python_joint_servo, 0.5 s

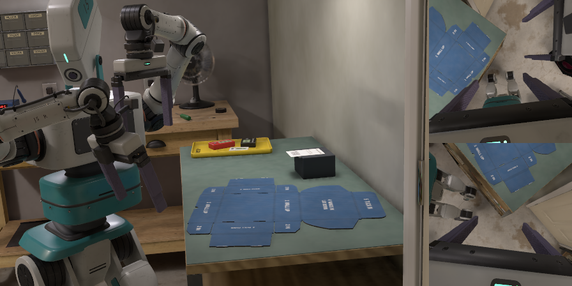R joints 109 44 -89 90 117 -89 -42, 484 -158 162, 0 34 -94, 100 0 0, 128. L joints 140 3 -100 72 139 -100 69, 371 -32 293, 0 0 -100, 0 -100 0, 128. Torso joints 276. Base. Camera 1432 -865 548, -69 69 -23, 72 69 -7
right.servo_j([1.906, 0.776, -1.560, 1.563, 2.048, -1.561, -0.728])
right.gripper.move(0.128)
left.servo_j([2.438, 0.052, -1.739, 1.253, 2.429, -1.742, 1.204])
left.gripper.move(0.128)
torso.move(0.276)
base.move(0.000, 0.000, 0.000)

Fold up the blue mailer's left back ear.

right.servo_j([1.907, 0.778, -1.560, 1.568, 2.047, -1.559, -0.725])
left.servo_j([2.438, 0.051, -1.739, 1.251, 2.428, -1.744, 1.202])
base.move(0.000, 0.000, 0.306)
